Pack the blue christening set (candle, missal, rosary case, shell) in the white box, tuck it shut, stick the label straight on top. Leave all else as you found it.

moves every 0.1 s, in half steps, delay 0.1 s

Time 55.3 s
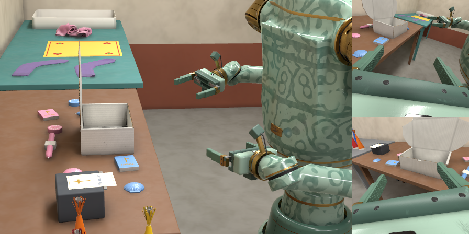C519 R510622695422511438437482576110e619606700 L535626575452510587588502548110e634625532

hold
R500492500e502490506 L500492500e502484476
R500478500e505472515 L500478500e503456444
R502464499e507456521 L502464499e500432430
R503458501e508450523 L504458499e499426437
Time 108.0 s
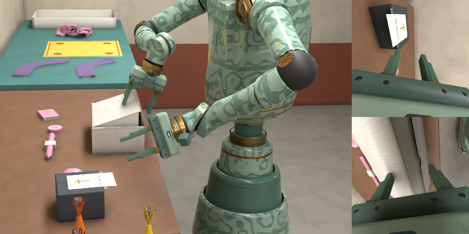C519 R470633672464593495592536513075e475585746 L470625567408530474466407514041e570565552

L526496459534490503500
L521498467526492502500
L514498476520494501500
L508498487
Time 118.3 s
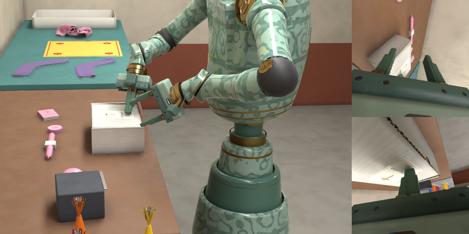C519 R464637673485576437597500477000e492597777 L473620624415547525455412513060e559572554

hold
hold
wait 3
R500504500
R500486500
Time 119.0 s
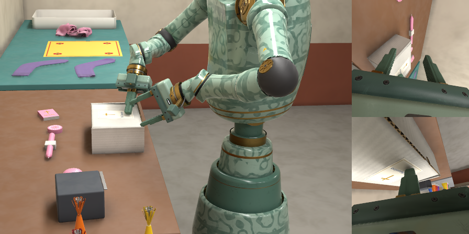C519 R464637673485576437597500477000e492597777 L473620624415547525455412513060e559572554

R501462504
R500442526
R501438551
R499446573
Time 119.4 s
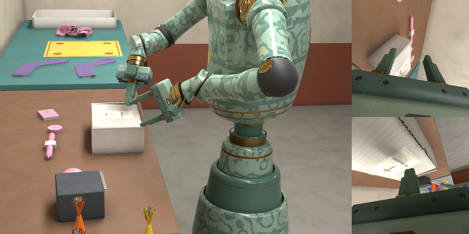C519 R464627679485577437597500477000e491591783 L473620624415547525455412513060e559572554

R502458585500500500540
R503466591500500500540
R504470594500500498540
R507474592500500498530
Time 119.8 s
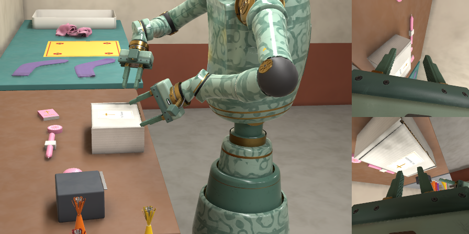C519 R464619697485577438597500476040e497580800 L473620624415547525455412513060e559572554

R508480584500498500500
R507484566
R505490547
R502494525
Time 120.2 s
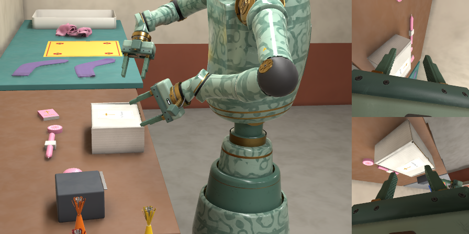C519 R465616711485577438597500477060e504571809 L473620624415547525455412513060e559572554

hold
hold
hold
hold
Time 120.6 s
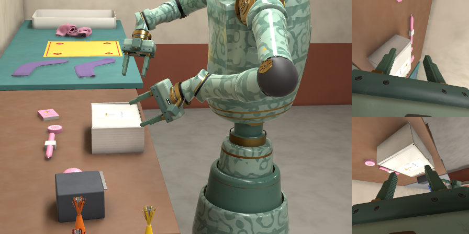C519 R465616713485577438597500477060e506569812 L473620624415547525455412513060e559572554

hold
hold
hold
hold
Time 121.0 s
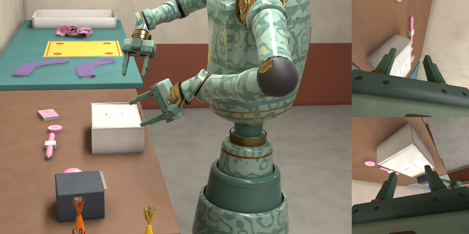C519 R465616713485577438597500477060e506569811 L473620624415547525455412513060e559572554

done
